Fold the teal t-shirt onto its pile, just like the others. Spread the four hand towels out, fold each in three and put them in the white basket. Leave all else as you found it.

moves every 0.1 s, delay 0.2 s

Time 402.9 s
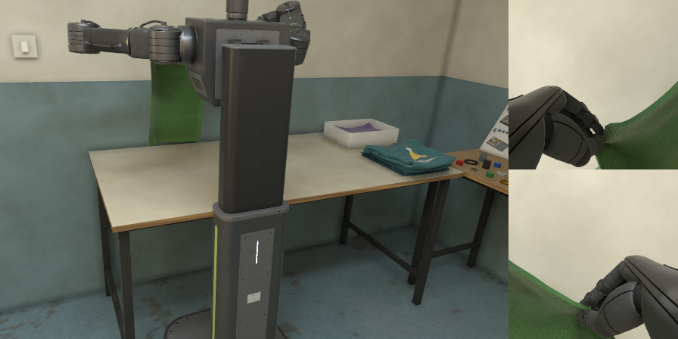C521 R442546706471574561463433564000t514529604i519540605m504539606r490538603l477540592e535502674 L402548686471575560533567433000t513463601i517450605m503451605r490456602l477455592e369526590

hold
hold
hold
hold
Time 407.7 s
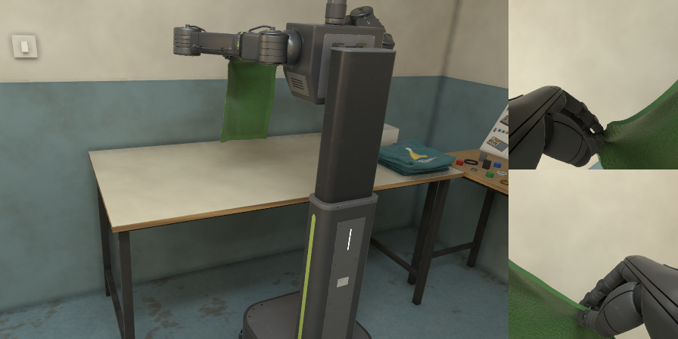C521 R525546735471574560463433564000t514529604i519540605m504539606r490538603l477540592e621502704 L485548714470574560533567433000t513463601i517450605m503451605r490456602l477455592e455526619

B493445500
B494450500
B495456500
B496462501
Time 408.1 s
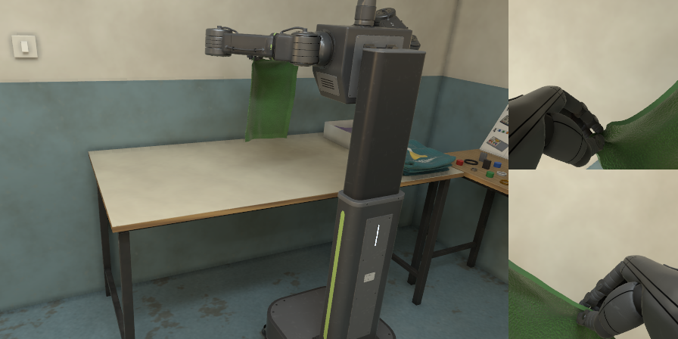C521 R550546743471574560463433564000t514529604i519540605m504539606r490538603l477540592e644502711 L510548722470574560533567433000t513463601i517450605m503451605r490456602l477455592e478526627

B496469500
B497476500
B498484500
B499492500
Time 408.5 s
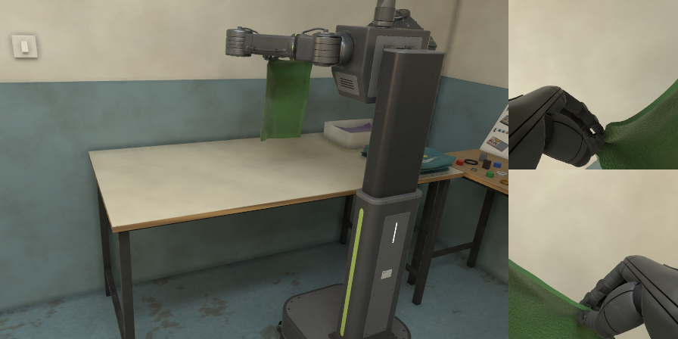C521 R564546748471574560463433564000t514529604i519540605m504539606r490538603l477540592e657502716 L524548727470574560533567433000t513463601i517450605m503451605r490456602l477455592e491526631

hold
R497499498500500500500
hold
hold
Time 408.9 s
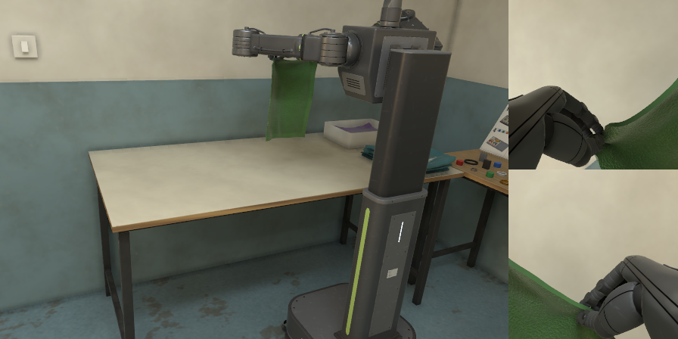C521 R567546749471574560463433564000t514529604i519540605m504539606r490538603l477540592e659502717 L527548728470574560533567433000t513463601i517450605m503451605r490456602l477455592e493526632

R503499499
hold
hold
hold
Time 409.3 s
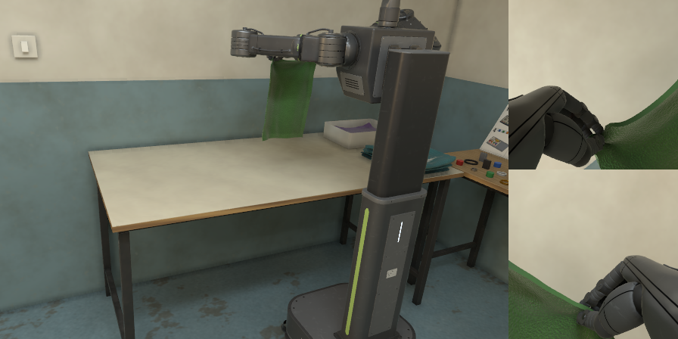C521 R566546748471574560463433564000t514529604i519540605m504539606r490538603l477540592e659502716 L526548727470574560533567433000t513463601i517450605m503451605r490456602l477455592e493526632

hold
hold
hold
hold
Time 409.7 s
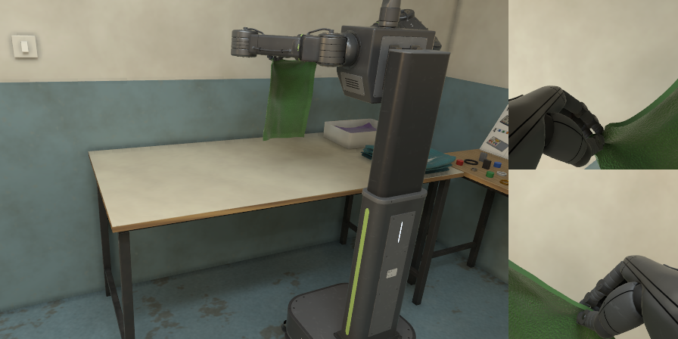C521 R566546748471574560463433564000t514529604i519540605m504539606r490538603l477540592e659502717 L526548727470574560533567433000t513463601i517450605m503451605r490456602l477455592e493526632

hold
hold
R500499498e506523506
Re511543509
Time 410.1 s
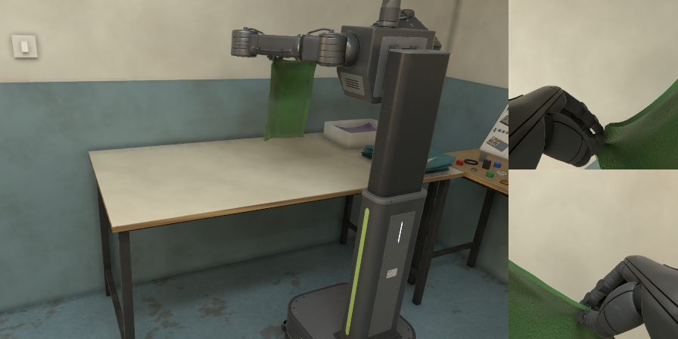C521 R566546748471574560463433564000t514529604i519540605m504539606r490538603l477540592e659502717 L526548727470574560533567433000t513463601i517450605m503451605r490456602l477455592e493526632

Re514561510
Re511567507
Re509568503
Re504569498
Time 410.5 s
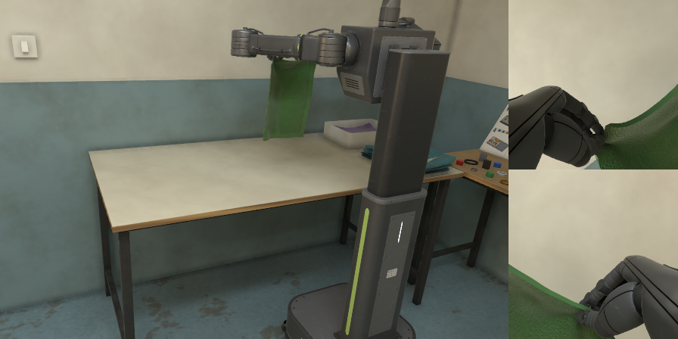C521 R566546748471575560463433564000t514529604i519540605m504539606r490538603l477540592e662518719 L526548727470574560533567433000t513463601i517450605m503451605r490456602l477455592e493526632

Re500568494
Re495569489
Re490570484
Re484570479
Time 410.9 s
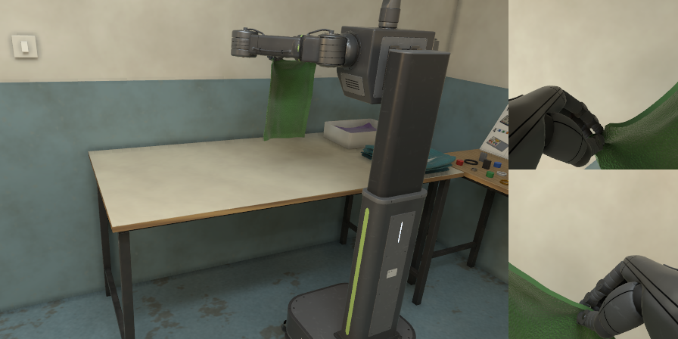C521 R566546748471575560462434565000t514529604i519540605m504539606r490538603l477540592e663539718 L526548727470574560533567433000t513463601i517450605m503451605r490456602l477455592e493526632

Re479568474
Re473566468
Re467563462
Re461559457
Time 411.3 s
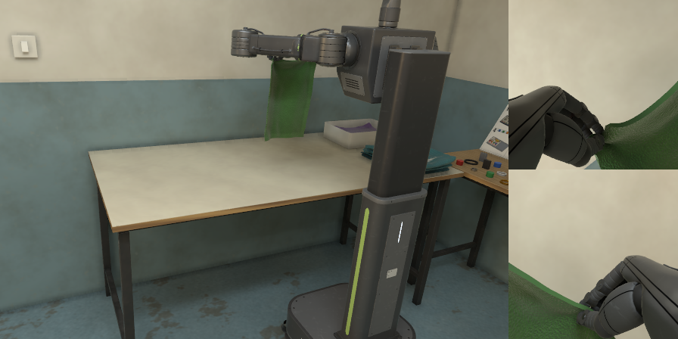C521 R566546748471575560462434565000t514529604i519540605m504539606r490538603l477540592e657561711 L526548727470574560533567433000t513463601i517450605m503451605r490456602l477455592e493526632

R502501500e458552454 L501501499
R502509500e470539461 L501507499
R502517501501502501500 L501516499
R502526501500502501500 L501525499500501500500
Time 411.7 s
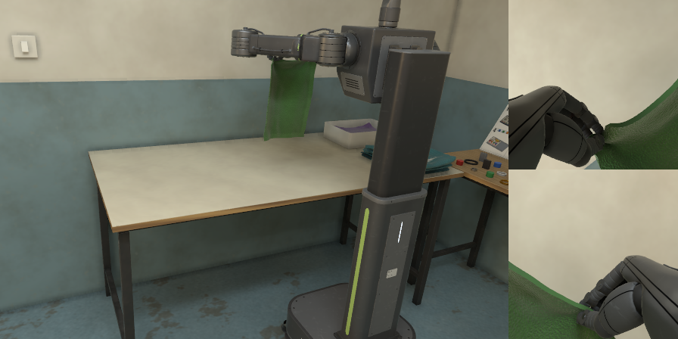C521 R566546748470575560462433564000t514529604i519540605m504539606r490538603l477540592e645578697 L526548727470574560533567433000t513463601i517450605m503451605r490456602l477455592e493526632

R502531500 L502531499
R502532499500501501500 L502532498
R503531496 L503530495e501516499
R505527490499501500500 L505527489e500511498
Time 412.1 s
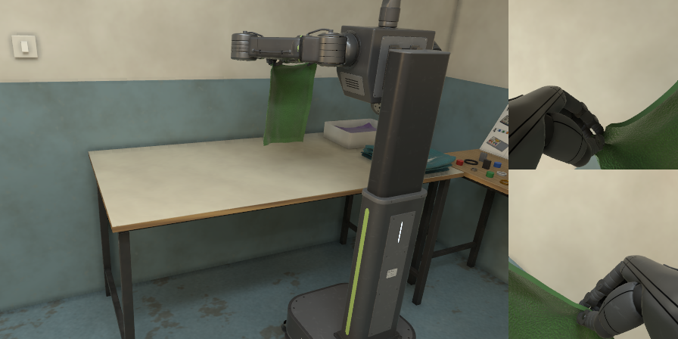C521 R566555749471574560464433565000t514529604i519540605m504539606r490538603l477540592e646584691 L526556727471574560532567433000t513463601i517450605m503451605r490456602l477455592e493532632

R508525483 L508524483499500499500
R511522477497500499500e510516478 L511522477498500499500
R513521474497500499500 L513521474497500498500
R513518473496500499500 L515519473496501498500e500532486
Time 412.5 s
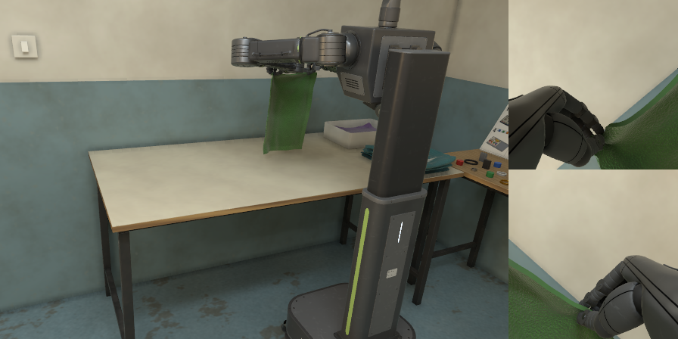C521 R568564746471575560465434566000t514529604i519540605m504539606r490538603l477540592e650589685 L528565724471575560533566433000t513463601i517450605m503451604r490456602l477455592e493535631

R512516473496501499500 L516515474496501498500e507565474
R512514474496501498500 L514514474496500498500e518589465
R514516471495501498500 L512516470495499498500e532599457
R516519466494501498500e511513472 L512520465495499498500e542594452
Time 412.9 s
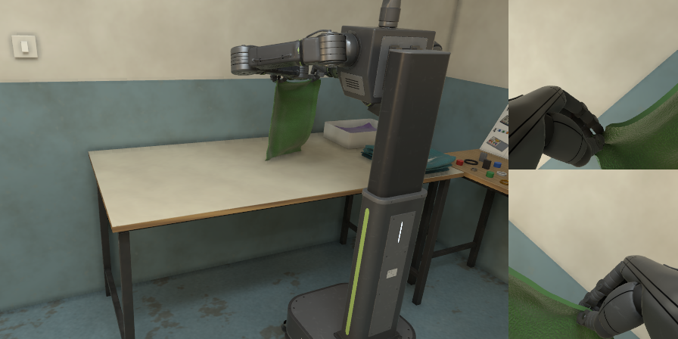C521 R572570737473578557464437569000t514529604i519540605m504539606r490538603l477540592e654593678 L533572716474578557533563429000t513463601i517450605m503451604r490456602l477455592e495551624

R518524463493501498500e510516461 L513524461494499498500e545579452
R518528462493501497500e511515458 L513528460494499498500e542560454
R518532463493501497500 L515532461493499498500e534542458
R517536464492501497500 L516535463492499497500e530532459
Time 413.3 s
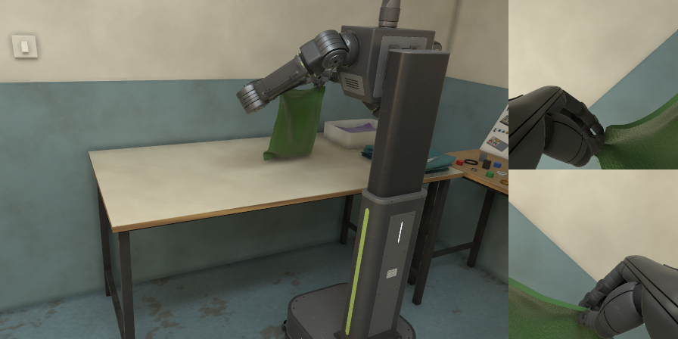C521 R577577727475582552463442573000t514528604i519540605m504539606r490538603l477540592e658598667 L538578705476582552535557426000t513463601i517450605m503451604r490456602l477455592e508578610

R517540464491501496500e521507460 L517539464492500497500e533528457
R517542464491501496500e519506452 L518541463491500496500e538528452
R518543463491500496500e519504451 L518543462491500496500e544526448
R518544463491500496500e522500455 L518543462491499496500e549521447
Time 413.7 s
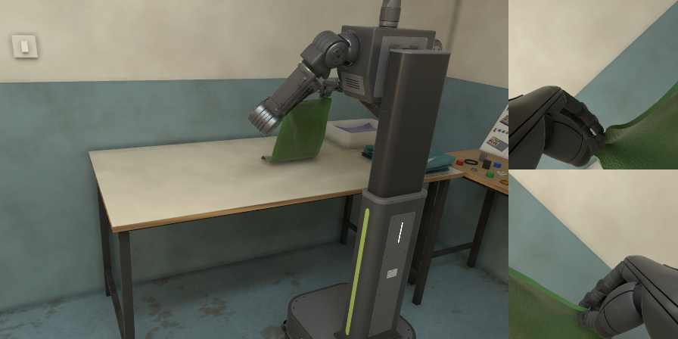C521 R583589715479587545462451578000t514528604i519540605m504539606r490538603l477540592e665600654 L543590693479587545537549421000t513463601i517450605m503451604r490456602l477455592e518588595

R517544464491500496500e524497462 L517543463491499496500e552516446
R517544465491501496500e524495468 L517543464491499497500e548509449
R517543466491501496500 L516543465491500497500e535501456
R517542465491500496500 L516542465491500497500e521495462
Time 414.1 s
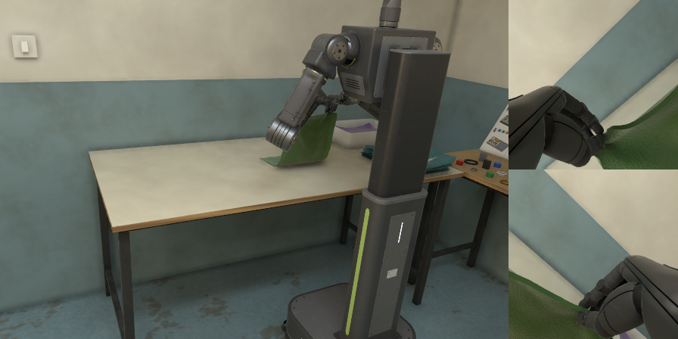C521 R589603703483592536460460582000t514528604i519540605m504539606r490538603l477540592e672600641 L549604681484592536540539417000t513463601i517450605m503451604r490456602l477455592e534594579

R516543465491500496500 L516542465491500496500e512492468
R516543465491500495500 L517542465491500496500e508491471
R516543465491500495500 L517542465491500496500e506490474
R516543465491500496500 L517542465491500496500e506490476
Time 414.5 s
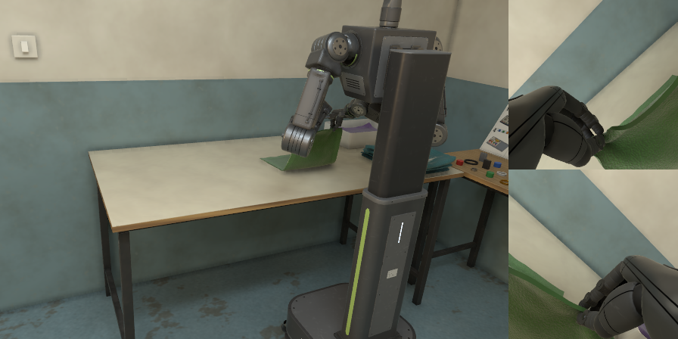C521 R594618692487595527459470586000t514528604i519540605m504539606r490538603l477540592e680597632 L554618670487596526541529414000t513463601i517450605m503451604r490456602l477455592e541592567

R515543466491500496500 L516541466491500496500e506491479
R515542468491500496500 L515540468492500496500e506492482
R514539470492500496500 L514538470492500496500e506494485
R513536473492500497500 L513536472492500496500e505495488
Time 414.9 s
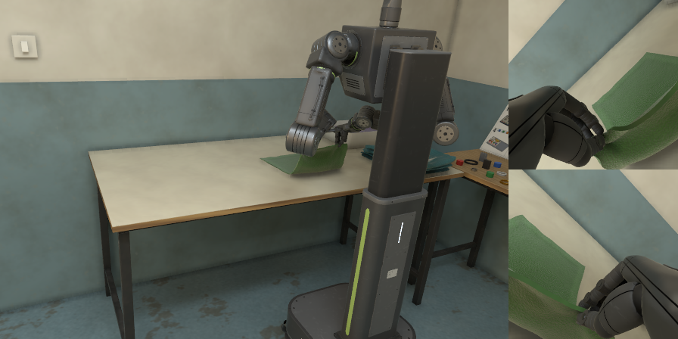C521 R600632680492598518458481588000t514528604i519540605m504539606r490538603l477540592e685594626 L560632658492598517542519411000t513463602i517450605m503452604r490456602l477455592e543589560

R512533475493500497500 L512532475493500497500
R511530478494500497500 L510529477493500497500
R510527480494500497500 L509526480494500497500
R508525483494500497500 L508524482495500497500
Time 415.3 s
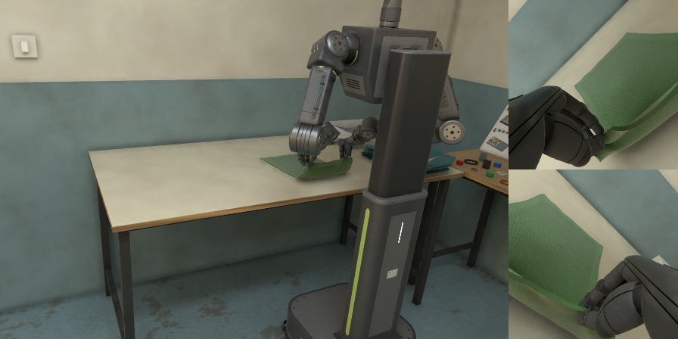C521 R604644671495599509457490590000t514528604i519540605m504539606r490538603l477540592e688592622 L564644649496599509543510410000t513463602i517450605m503452604r490456602l477455592e545588556

R507523484495500498500 L508522484495500498500
R507521486495500498500 L507520486495500498500
R506516489 L506516489
R504512492497500499500 L504512492497500499500
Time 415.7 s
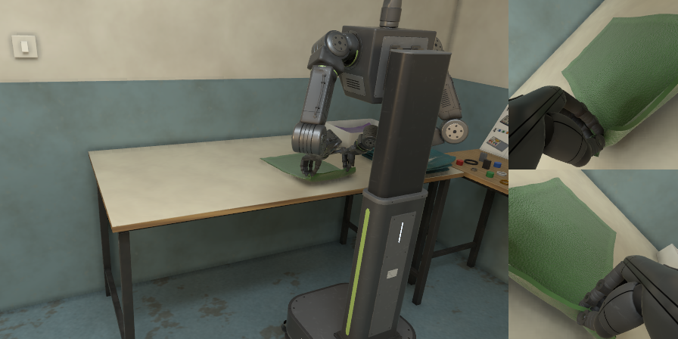C521 R607652665499600503457496590000t514528604i519540605m504539606r490538603l477540592e688591620 L567652643499600503543504410000t513463602i517450605m503452604r490456602l477455592e546587555

L502507495
hold
L500501499
hold
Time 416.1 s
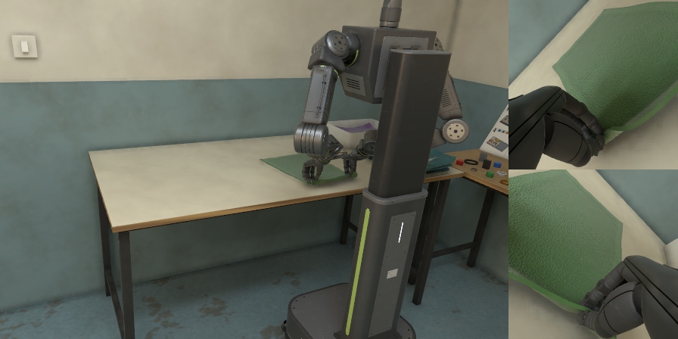C521 R608656662500600500457499590000t514528604i519540605m504539606r490538603l477540592e688591620 L568656640500600500543500410000t513463602i517451605m503452604r490456602l477455592e547587555

hold
hold
hold
R500501501 L499501501
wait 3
R498500496500501500500 L497501498500501500500
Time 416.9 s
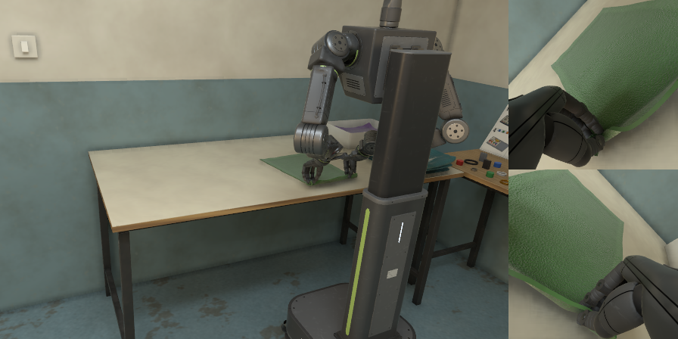C521 R608656662500600500457500590000t514528604i519540605m504539606r490538603l477540592e688591620 L568656640500600500543500410000t513463602i517451605m503452604r490456602l477455592e547587555

R497500491500502500500 L495501496500502500500
R496501487 L492502494500503500500
R495502485500503500500 L491501493500503500500t501488495
R495502485500503500500 L491501493500503500500
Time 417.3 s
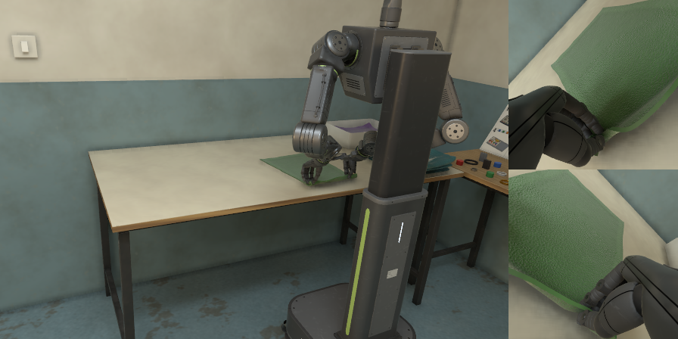C521 R607656660500600500458500591000t514528604i519540605m504539606r490538603l477540592e687591618 L567656639500600500542500409000t513463602i517451605m503452604r490456602l477455592e545586554

R495501486500503500500 L492501494500503500500
R497501490 L494501496i500511496m501505499
L497501498
Li500512496r500501500
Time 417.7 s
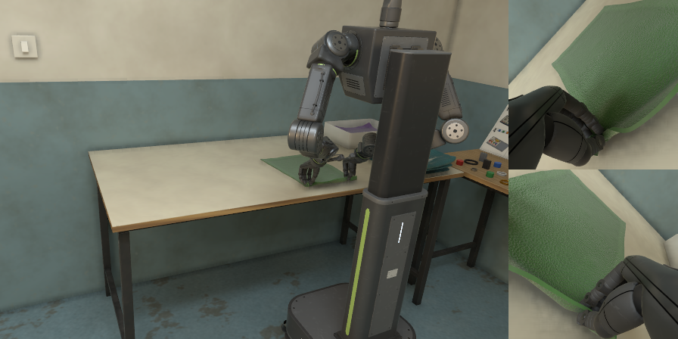C521 R606657656500600500461500592000t514528604i519540605m504539606r490538603l477540592e685590614 L564657637500600500539500408000t514463602i517450605m503452604r490456602l477455592e542584553

hold
Lt501487494l500501500
Lm500505498
Rt501519493i498490496m500496497r500502500l499502500 Lt500489496i499509497m500503498r499499500l500499500
R501500500t500507497i499503500m499508500r499511501l498508501 L501500499t499502500i499500499m500496500r499492501l499492501
R501500499t499492500i499519502m499519500r499518501l499521501 L501500498t499516502i499490500m500489500r500482501l499484501
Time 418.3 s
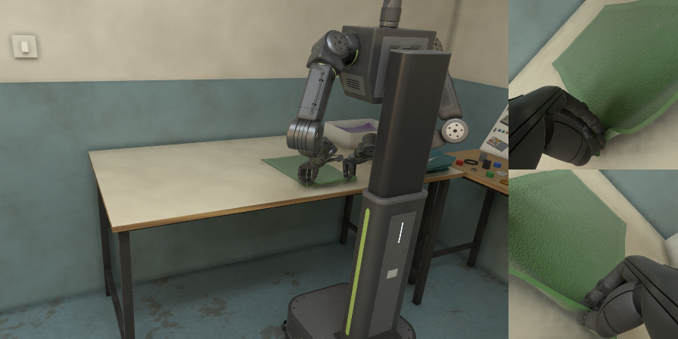C521 R606657655500600500461500592000t514528604i520540605m504539606r490538602l476541592e685590614 L564657637500600500538500408000t514464602i519451605m503452605r490457602l477455592e541584553

R502500498t499487500i497521501m500524501r499522500l501521500 L502500497t499521502i499487500m500486500r501486500l501486500
R502500497t500485501i498518500m500516500r501515499 Lt499519501i500486500m500489500l501491499
R502500497t500491500i498510499m500508499r501509499l502507499 L502500497t499509500i500493500r500494499l501493499
R502500497t500497500i499504499 Lt500503500i500498500e497498500
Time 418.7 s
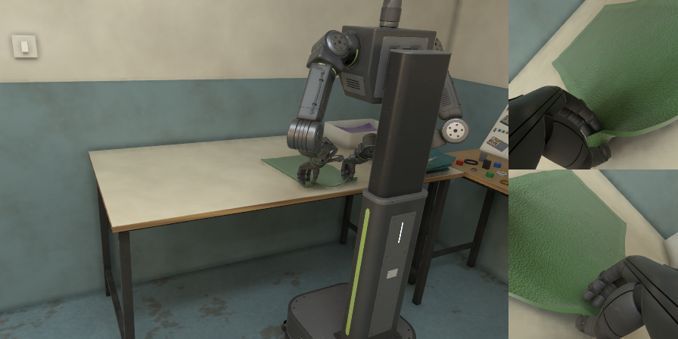C521 R606657655500600500461500592029t513519604i518559606m503561606r489560603l476562592e685590613 L564657636500600500538500408030t513482604i518439605m503439605r490441603l477440592e542584552

R502500497 L502500497
R501500497 L501500497
R501500497
hold
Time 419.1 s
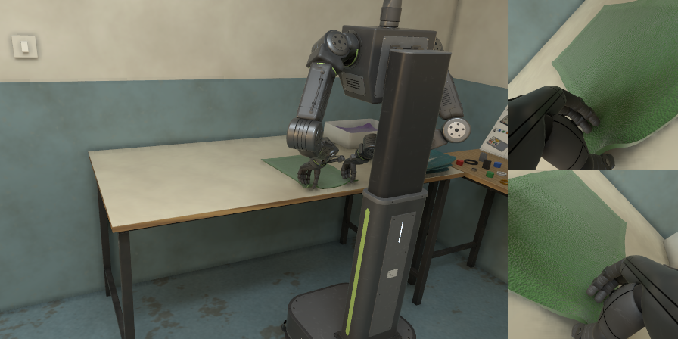C521 R607657654500600500461500592035t513515604i517563605m503563605r489564602l477565592e685589613 L565657635500600500538500408035t513485604i518436605m503437605r490437602l477435592e541583552

hold
hold
L501500500
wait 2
R501496500 L500495499500499500500
R502491499500499500500 L500490499
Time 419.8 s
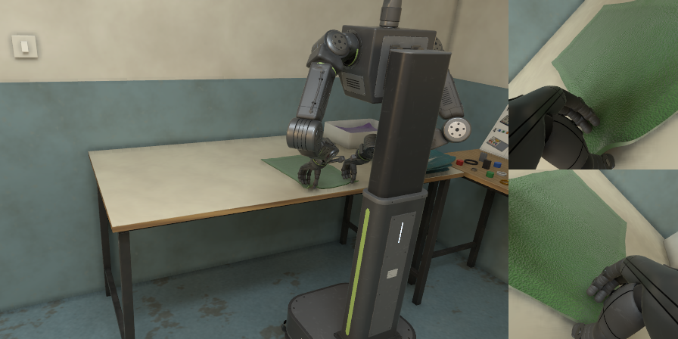C521 R607657653500600500461500592035t513515604i517563605m503563605r489564602l477565592e685589612 L565657635500600500538500408035t513485604i518437605m503437605r490437602l477435592e541583552

R502485500e507498502 L499485499500498500500
R501480502500498500500 L499481500500498500500
R499475506500497500500 L497475504500497500500
R497472510500496500500 L496472508500496500500
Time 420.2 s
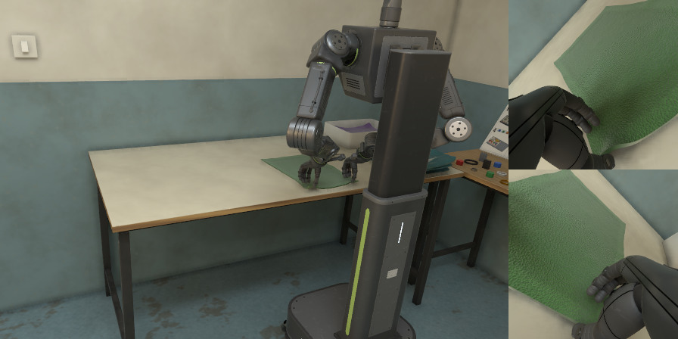C521 R607654653500600500460500592035t513515604i517563605m503563605r489564602l477565592e687588613 L565654634500600500540500408035t513485604i518437605m503437605r490437602l477435592e541582550

R498478509 L497478507
hold
hold
R500499501 L500499501
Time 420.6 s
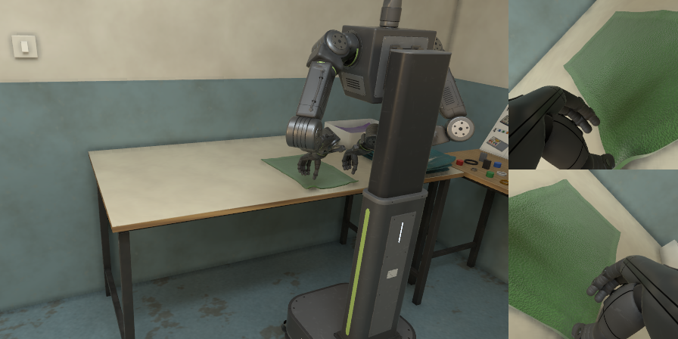C521 R607646655500600500457499590035t513515604i517563605m503563605r489564602l477565592e689588614 L564646636500600500543500410035t513485604i518437605m503437605r490437602l477435592e540581550

hold
hold
hold
R494497514 L494497513
R487495529 L487494527
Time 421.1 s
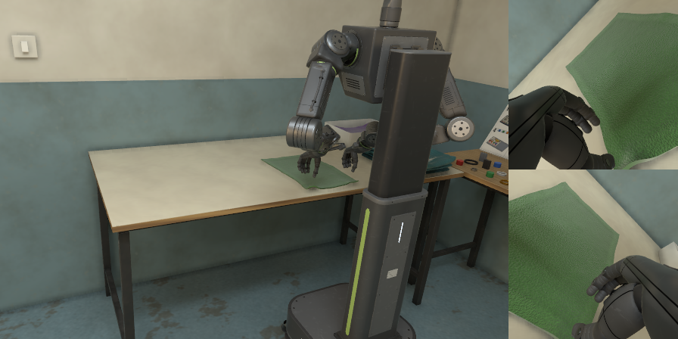C521 R607645656500600501457499590035t513515604i517563605m503563605r489564602l477565592e689588614 L564645636500600500543500410035t513485604i518437605m503437605r490437602l477435592e541581550

R480492547 L478492543e487518532
R474491559 L472491554e484521541
R472491565 L469491560e483521547
R471491565 L469491561e485519549
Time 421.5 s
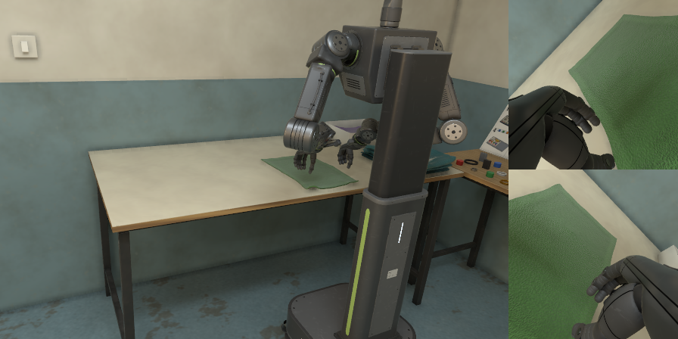C521 R601643667500600501457499590035t513515604i517563605m503563605r489564602l477565592e683593621 L558643647500600500543500410035t513485604i518437605m503437605r490436602l477435592e537586558

R473492563 L470492559
R474493561 L471494556
R475495559 L472495554
R476496557e469506546 L473496553
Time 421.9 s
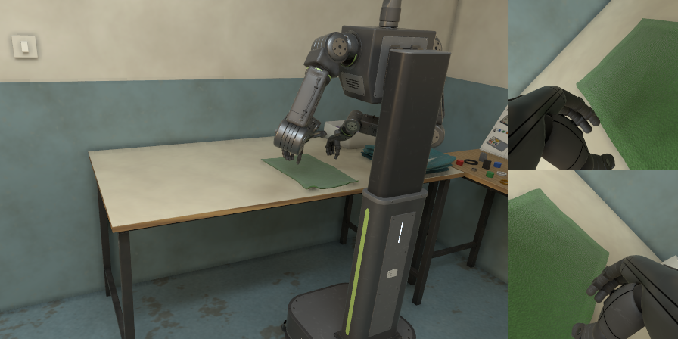C521 R592641688500600500457500590035t513515604i517563605m503563605r489564602l477565592e671600635 L548641666500600500543500410035t513485604i518437605m503437605r490436602l477435592e533592574

R477497555 L473497551
R478498552 L474499549
R478500551500500500500e476495549 L475501548
R478504550e481490557 L475504548500500500500
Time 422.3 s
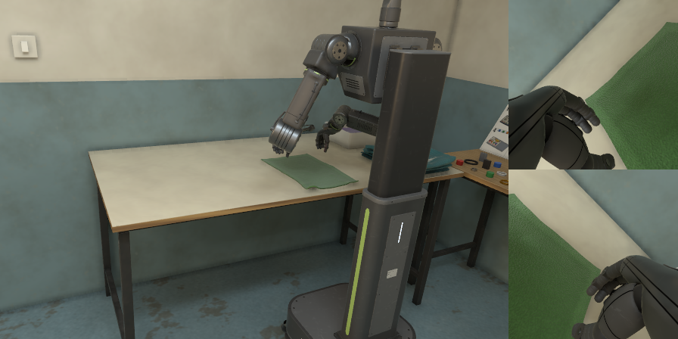C521 R583641706500600500457500590035t513515604i517563605m503563605r489564602l477565592e660601649 L538641683500600500543500410035t513485604i518437605m503437605r490436602l477435592e530594588

R478511551499500500500e484484565 L475511549499500499500
R480519552498500500500e480481560 L474518549
R483525548498500499500e475481547 L476525544499500499500
R486528540498500499500 L480528537499500499500
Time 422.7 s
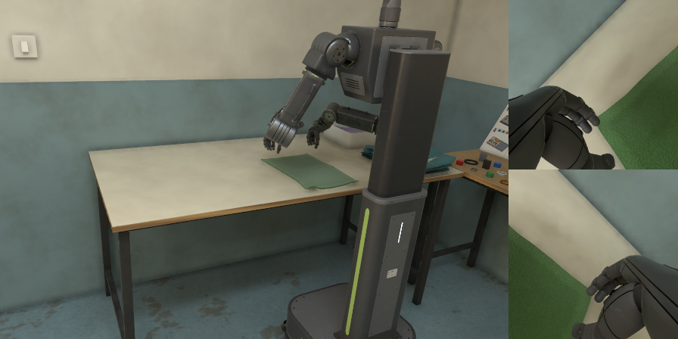C521 R575644723501600499457501590035t513515604i517563605m503563605r489564602l477565592e653597668 L530644699501600498543498410035t513485604i518437605m503437605r490436602l477435592e529594604

R490527526 L487528524499500500500
R494525513 L493525512
R498522504 L498522504
R500518500 L500518500
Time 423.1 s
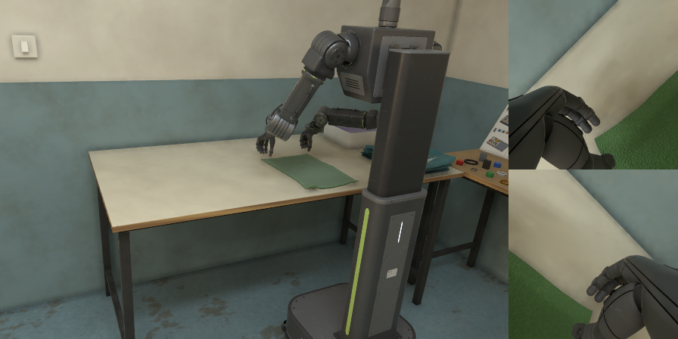C521 R571653734502600497457504590035t513515604i517563605m503563605r489564602l477565592e645593676 L524653709502600497543496410035t513485604i518437605m503437605r490436602l477435592e530593615

R501515499 L501514500
R501511499 L500511499
R501507499 L500507499
hold
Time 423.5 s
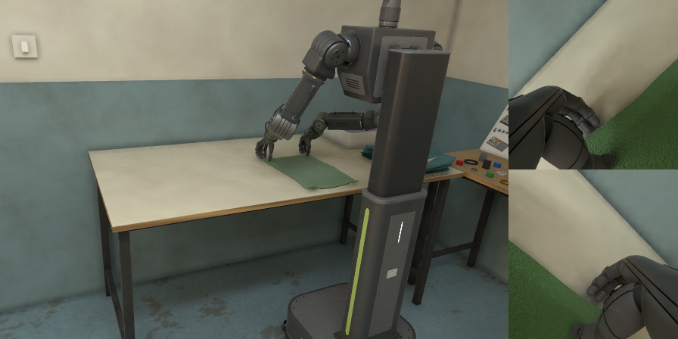C521 R571658734502600497457504590035t513516604i517563605m503563605r489564602l477565592e643593676 L524658709501600497543497410035t513485604i518437605m503437605r490436602l477435592e532593617

R501502499
hold
hold
Rt500505500i500496500m500495500r500495500l500497500 Lt500495500i500505500m500504500r500505500l500505500
hold
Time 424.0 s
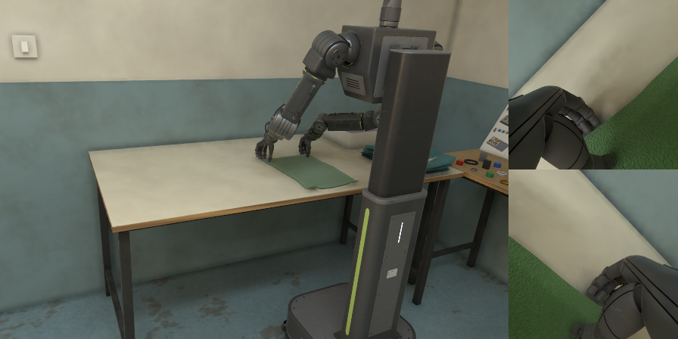C521 R571659734502600497457503590035t513516604i517563605m503563605r489564602l477565592e642592676 L524658709501600497543497410036t513485604i518437605m503437605r490436602l477435592e532593617

Ri500496500r500495500 Lm500504500r500505500l500505500
Rt500505500i500496500m500495500r500495500l500497500 Li500505500m500504500r500505500l500505500
Ri500496500r500495500l500496500 Lt500496500i500505500m500504500r500505500l500505500
Rt500504500i500496500m500495500r500495500 Li500505500m500504500r500505500l500505500
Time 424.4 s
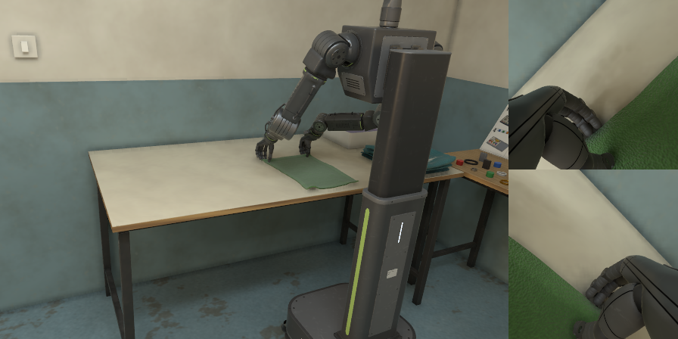C521 R571659734502600497457504590027t512518604i517558605m503558605r489558602l477561592e642592676 L524658709501600497543497410029t513484604i518441605m503442605r490443602l477441592e532593617

Rt500505500i500496500m500495500r500494500l500495500 Lt500495500i500505500m500504500r500505500l500505500
Rt500505500i500496500m500495500r500494500l500495500 Li500505500m500504500r500505500l500506500
Rt500506500i500496500m500495500r500494500l500494500 Lt500494500i500505500m500504500r500505500l500506500
Rt500506500i500496500m500495500r500494500l500494500 Lt500499500i500505500m500505500r500505500l500506500
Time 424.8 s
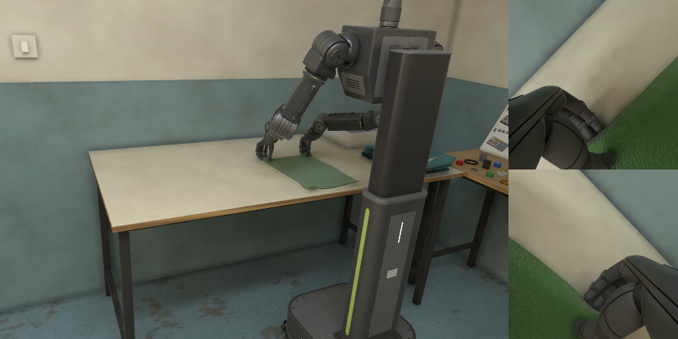C521 R571659734502600497457504590019t512521605i517553605m503552605r489551602l477556592e642592676 L524658709502600497543497410023t513483605i518447605m503447605r490449602l476448592e532593617

Rt500507500i500495500m500495500r500494500l500494500 Li500506500m500505500r500505500l501506500
Rt500507499i500495500m500495500r500494500l500494500 Li500506500m500505500r500505500l501506500
Rt501503499i500495500m500495500r500494500l500494499 Li500506500m500505500r500505500l500506500
R501503500i500495500m500495500r500495499l500494499 Li500506499m500505500r500506500l500505500
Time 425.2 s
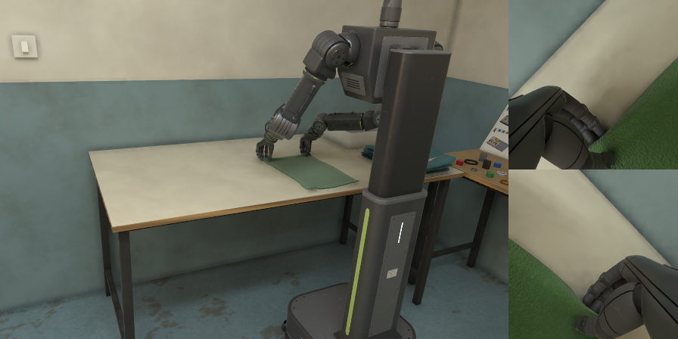C521 R571659734502600497457504590010t512525605i517548605m503546605r489543603l477548592e642592676 L524658709502600497543496410017t513484605i518454606m503453605r489455602l477455592e532593618

Ri500495500m500495500l500494500 Li500507498m500505500r500505500
Ri500494499m500495500 Lm500505500
Ri500494498r500499500 Lt500495500i500501500
Rt501507499i500496499m500498499 Lt501486498i499502499m501502499
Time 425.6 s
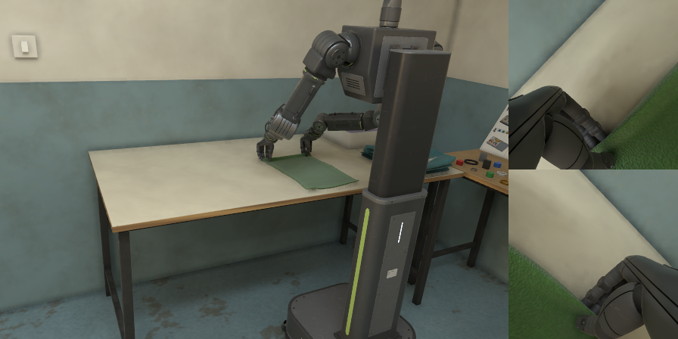C521 R571659734502600497457503590005t512524604i517543606m503541606r489539602l476541592e642592676 L524658709502600497543496410011t513484605i518461604m503459605r489461603l477460592e532593617

Rt502516496i499493497m501496497 Lt501478495i499507497m501504498
Rt503523492i499489495m501494496 Lt502474492i499510495m501505497
Rt503524492i499488495m501493496 Lt502478493
Li499510495
